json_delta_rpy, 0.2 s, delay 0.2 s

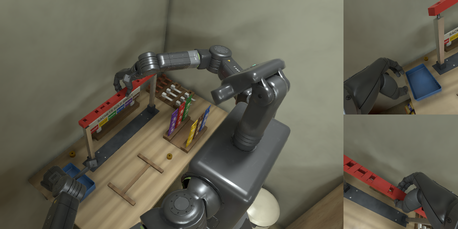R 542 -137 307, 0 7 -100, 100 1 0, 22, tips 15 27 124, 24 65 125, 6 64 126, -10 42 56, -22 42 51. L 458 268 202, 14 -17 -98, -99 -1 -14, 35, tips 15 -22 124, 24 -72 126, 7 -72 125, -10 -40 66, -21 -39 59. Base. Camera -45 472 1127, 32 -59 -74, -80 -59 11

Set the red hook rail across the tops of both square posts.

{"right": {"position": {"x": 0.0, "y": 0.0, "z": -5.6}, "grip": 0.08}}
